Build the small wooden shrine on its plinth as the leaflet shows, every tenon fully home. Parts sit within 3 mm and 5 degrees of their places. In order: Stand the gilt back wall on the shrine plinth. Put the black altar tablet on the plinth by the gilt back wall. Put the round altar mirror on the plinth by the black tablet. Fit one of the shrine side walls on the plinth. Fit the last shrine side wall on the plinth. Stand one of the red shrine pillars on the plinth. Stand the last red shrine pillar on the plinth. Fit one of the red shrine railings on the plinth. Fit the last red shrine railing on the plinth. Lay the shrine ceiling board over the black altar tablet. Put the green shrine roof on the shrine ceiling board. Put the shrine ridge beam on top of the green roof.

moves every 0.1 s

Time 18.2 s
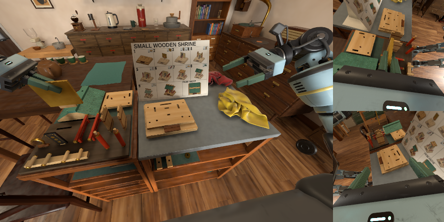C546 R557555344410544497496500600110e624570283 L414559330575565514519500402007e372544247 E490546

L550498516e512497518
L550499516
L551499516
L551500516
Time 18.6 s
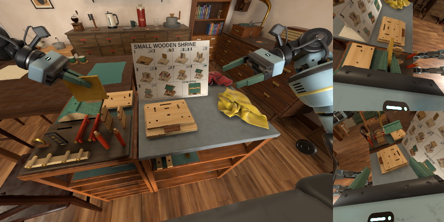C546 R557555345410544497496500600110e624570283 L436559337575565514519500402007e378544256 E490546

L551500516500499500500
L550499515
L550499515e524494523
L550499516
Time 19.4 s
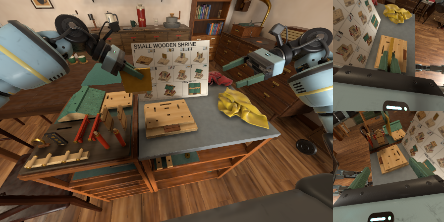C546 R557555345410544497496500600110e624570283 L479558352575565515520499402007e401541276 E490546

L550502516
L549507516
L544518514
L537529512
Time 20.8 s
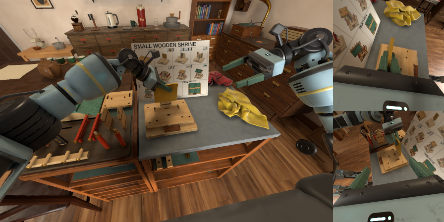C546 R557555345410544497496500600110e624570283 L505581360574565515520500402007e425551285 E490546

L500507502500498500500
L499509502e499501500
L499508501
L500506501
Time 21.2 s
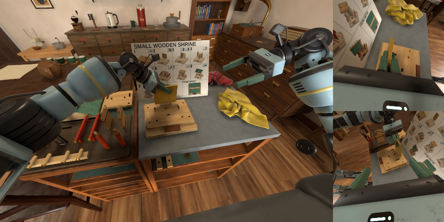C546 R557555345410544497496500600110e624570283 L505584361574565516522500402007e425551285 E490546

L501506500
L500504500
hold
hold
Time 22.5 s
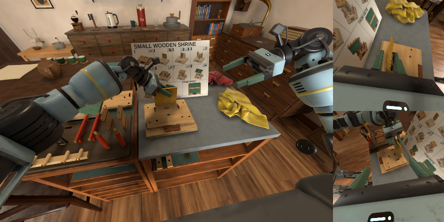C546 R557555345410544497496500600110e624570283 L505587361574565516522500402026e425553285 E490546

L491492498
L482485496500499500500
L470480494500497500500
L459477491500495500503
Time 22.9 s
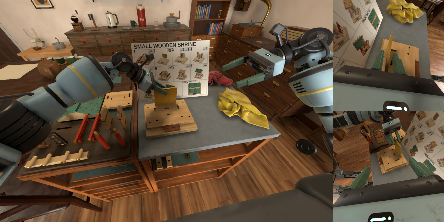C546 R557555345410544497496500600110e624570283 L497581359574565518524500403026e417550283 E490546

L453480489500492500500
L450484489500489500500
L449490488500485499500
L449495488500483499504e453490469
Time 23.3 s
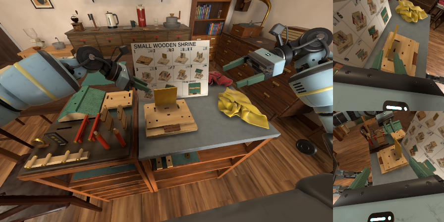C546 R557555345410544497496500600110e624570283 L479574355571565528536500407029e396547273 E490546

L449499488499483500500
L450500488499482500500
L450501488500482500500
L449501488500482500505
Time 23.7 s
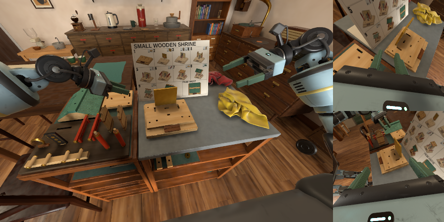C546 R557555344410544497496500600110e624570283 L457574349561565546560500420033e380543258 E490546

L449501488500482500500
L450501488500481500500
L450502487500481500500e480494466
L449501488500482500505e482494465
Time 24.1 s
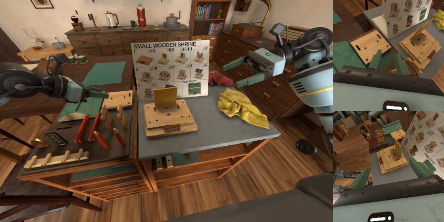C546 R557555344410544497496500600110e624570283 L435574344546565561580500440038e369541242 E490546

L448501487500482500500
L448501487500481500500
L448502487499481500500
L449501487500482500505
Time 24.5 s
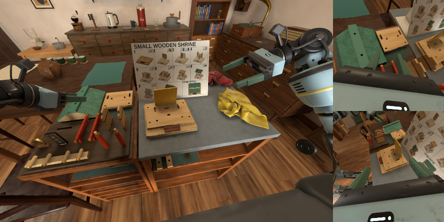C546 R557555345410544497496500600110e624571283 L413575338527564571593500464043e363542228 E490546

L449501487500482500500
L448501486500481500500
L448501486500481500500
L448501486500481500504
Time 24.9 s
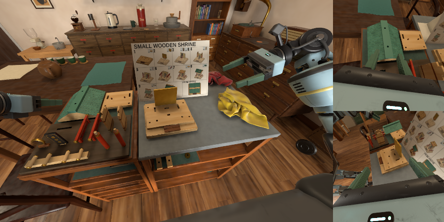C546 R557555345410544497496500600110e624570283 L388575331504564577600500494048e360543216 E490546

L449502486500482500500
L454505487500484500500
L468511491500488500500
L484515496
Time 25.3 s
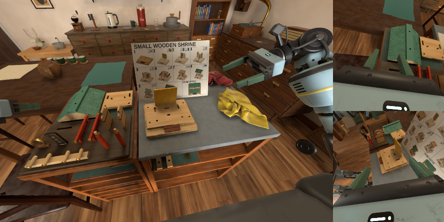C546 R557555345410544497496500600110e624570283 L369578325487564576599500517052e360545208 E490546

L494511499500498501500
hold
hold
L501500500
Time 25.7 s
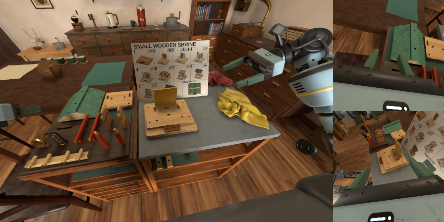C546 R557555345410544497496500600110e624570283 L368581325485564575598501519052e360545208 E490546

hold
B496496500
B488489500
B479481500
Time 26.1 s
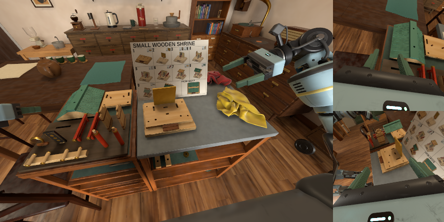C546 R557555344410544497496500600110e623570283 L368581325485564575598500519052e359545208 E490546

L503497498500500500500 B472474500
B468470500
B466468500
B466469499
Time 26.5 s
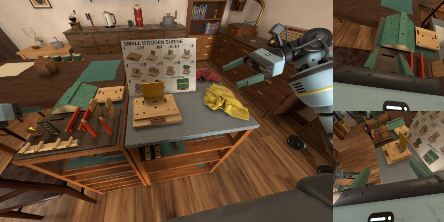C546 R557555345410544497496500600110e622570284 L368581325485564575598500519052e358545209 E490546

B469471499
B475476500
B482483500
B490491500
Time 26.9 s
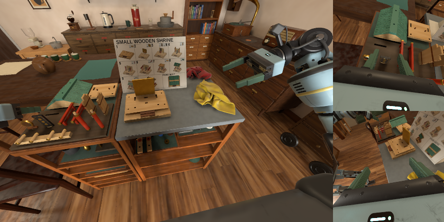C546 R557555345410544497496500600110e622571284 L368580325485564575598501519052e358545209 E490546

R497500501500500500500
R498500501
hold
hold
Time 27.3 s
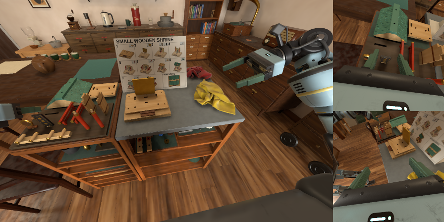C546 R557555344410544497496500600110e624571283 L368581325485564575598500519052e360545208 E490546

hold
R500500500
hold
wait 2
L498510502
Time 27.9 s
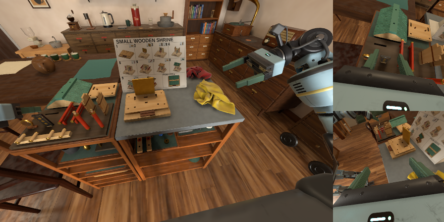C546 R557555345410544497496500600110e624571283 L368581325485564575598500519052e360545208 E490546

L496520505
L496526506
L497526507500499500500
L498524506
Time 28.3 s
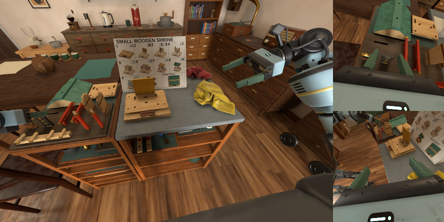C546 R557555345410544497496500600110e624571283 L366590327485564575598500519052e360547211 E490546

L499520505
L499512502
hold
hold
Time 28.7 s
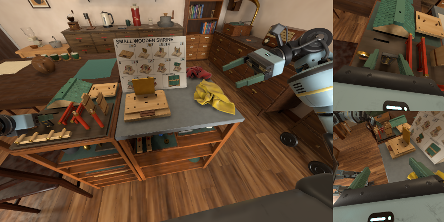C546 R557555345410544497496500600110e624571283 L366596328485564575598500520052e360548212 E490546

L500499500500500500460
L500500501500500500460
L500500501500500500460
L500500500500500500464
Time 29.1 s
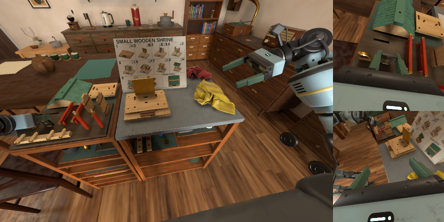C546 R557555345410544497496500600110e624571283 L366596328485564575598500520035e360548212 E490546

hold
hold
R493500506 L500489500
R484501512 L500476500
R475501519 L500462500
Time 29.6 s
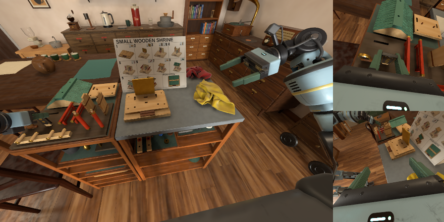C546 R554556347410544497496500600110e621571285 L366591328484564575598500520035e360548212 E490546

R469501525 L501454500
R465501528 L506449502
R463502529500500500500 L513449506e501487512
R465502529 L525455511500500501500e503487522
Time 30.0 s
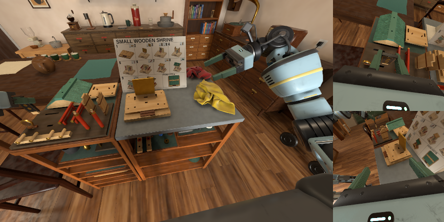C546 R539556358410544496496500600110e608569296 L369570330485564575598500520035e360544214 E490546

R469502526 L535465516e505489529
R476502520500500500500 L544479519e507491535
R483500514 L548488521e511491538
R492500507 L550496522e513493540
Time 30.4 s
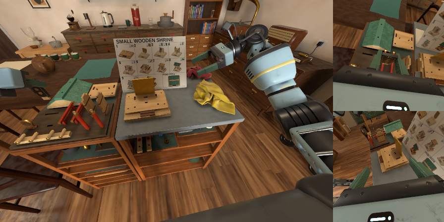C546 R529557366410544495495501600110e597565302 L384560336484564575598501520035e363539228 E490546

L551499523e516494541
L551500522e519494542
L550499522500499500500e522494541
R500500500 L550500522e526493541
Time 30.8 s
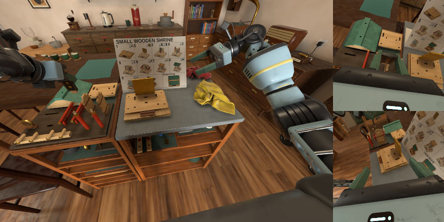C546 R528557367410544496495500600110e596565303 L408559348484564575598501521035e371536245 E490546

L550500523
R500500500 L551499523
L551500522
L551500522
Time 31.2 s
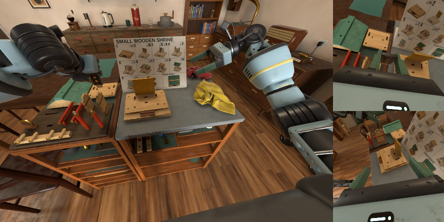C546 R527557367410544496495501600110e596565303 L427559356483565575598501521035e385534262 E490546

L551500522e540495534
L551500522e543494530
L550501522e545496527
L549508522e546501525
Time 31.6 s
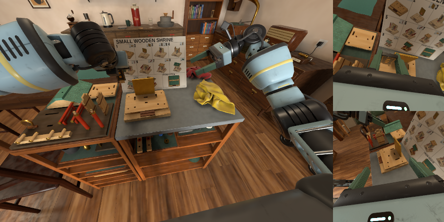C546 R527557367410544496495501600110e596565303 L449559366483565574598501521035e403533276 E490546

L546517521501499499500
L539530517
L529540513
L517546508
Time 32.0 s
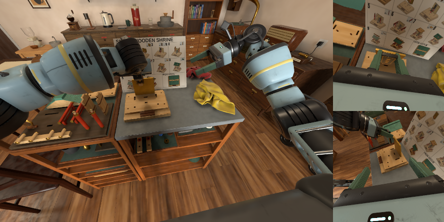C546 R527557367410544496495501600110e596565303 L468571375483564575597501522035e419538284 E490546

L508546504
L502537501
L500525500
L500512500
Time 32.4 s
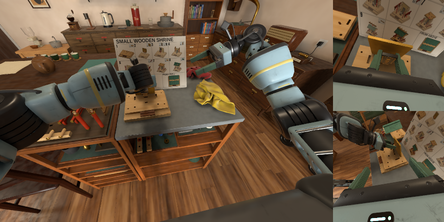C546 R528557367410544496495501600110e597565303 L470586376483564575598500522035e421547284 E490546

L500504500
hold
hold
hold
L499502502499500500500
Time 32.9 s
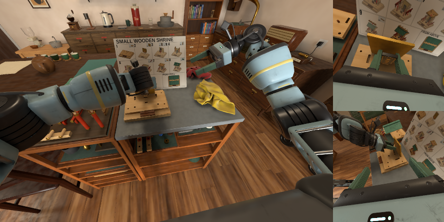C546 R528557367410544496495501600110e596565303 L470588376483564575598500522035e421548284 E490546

L498504504498500500500
L499506503
L500506501
L500506500
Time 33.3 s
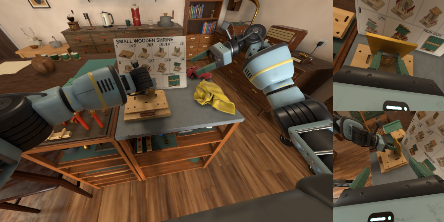C546 R528557367410544496495501600110e596565303 L469590377483565574598501522035e422549285 E490546

L500506500
L500505500
hold
hold
L500504500
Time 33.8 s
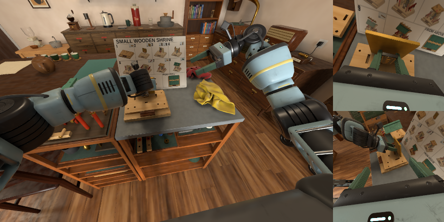C546 R528557367410544496495501600110e596565303 L469592377483565574598501522035e422549285 E490546

L500507500
L500504500
L500501499499500500515e500496500
hold
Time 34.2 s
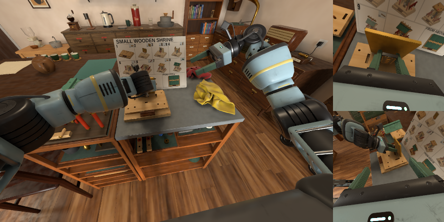C546 R528557367410544496495501600110e596565303 L469593377483565574598501522043e422550285 E490546

hold
hold
L500498499
L501492492
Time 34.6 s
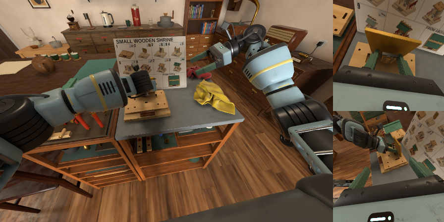C546 R528557367410544496495501600110e596565303 L469593377483566574598501522050e422549285 E490546

L503484484
L504475474
L501469467
L489466467
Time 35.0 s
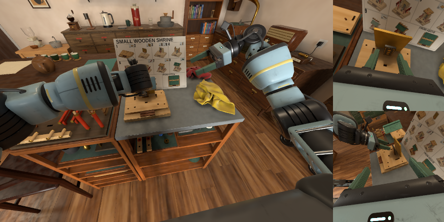C546 R528557367410544496495501600110e596565303 L471583367483565574598501522050e416544283 E490546

L475466472500500500500
L463470478e462483482
L457476482e460485478
L453485483e459492475
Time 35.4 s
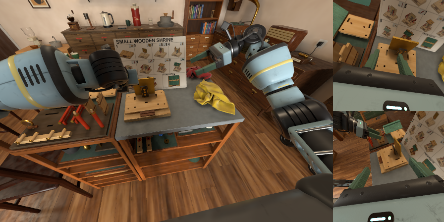C546 R528557367410544496495501600110e596565303 L455569356483565574598500522050e401537275 E490546

L451494483500500501504e459499472
L449503483e460504469
L450506483500501500497e462505466
L450509483e463508463
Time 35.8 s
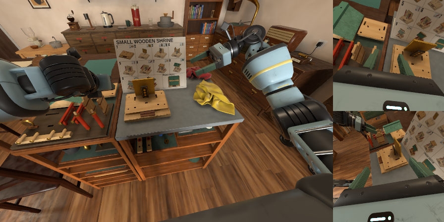C546 R528557367410544496495500600110e596565303 L433571348484565574598501521051e383539262 E490546

L450510482500500500500e466506461
L450508483
L451506483
L451509482
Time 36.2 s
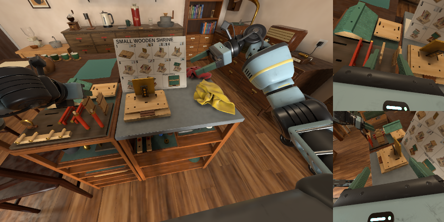C546 R528557367410544496495500600110e596565303 L412574340484565574598501521051e370541245 E490546

L450509483
L450508483500500500505
L450508483500500500503e485502457
L451508482e488501458
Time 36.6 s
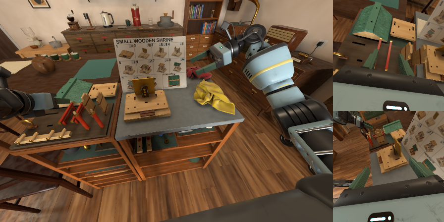C546 R528557367410544496495500600110e597565303 L391578332484565574598501521054e363544226 E490546

L451508483e491502461
L450509483500501500500
L451508483
L450508483
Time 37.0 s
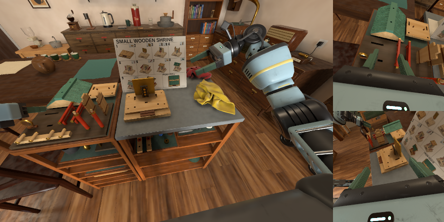C546 R528557367410544496495501600110e597565303 L369581324485565575598501520054e360545210 E490546

L451509483501500500505
L457518485
L466526488500500500497
L480527494
